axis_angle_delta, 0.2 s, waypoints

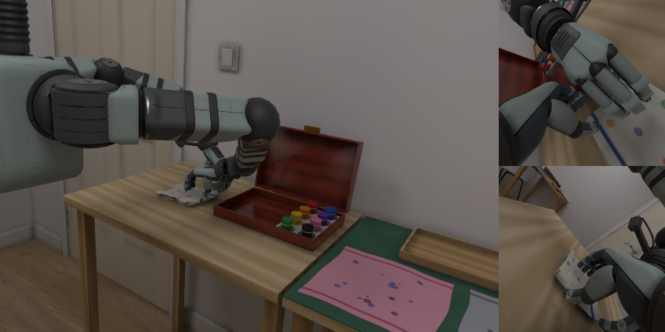R 500 -45 40, -2 37 -93, -6 93 38, 46, tips 13 10 104, 18 69 105, 3 69 105, -10 69 102. L 576 -48 45, -2 14 -99, -15 98 14, 40, tips 12 -13 104, 17 -66 105, 3 -66 105, -11 -66 102. Base. Camera -276 -797 470, 77 56 -30, 61 -79 8

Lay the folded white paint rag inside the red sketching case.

right position: 0.1 0.0 1.7; rotation: -1.00 -0.08 0.00 7.4; thumb: 0.0 0.0 0.0; index: 0.0 0.0 0.0; middle: 0.0 0.0 0.0; ring: 0.0 0.0 0.0
left position: -0.5 2.0 2.8; rotation: -0.96 -0.11 0.25 4.0; gripper: 4.0; thumb: 0.0 0.0 0.0; index: 0.0 -0.1 0.0; middle: 0.0 0.0 0.0; ring: 0.0 0.0 0.0
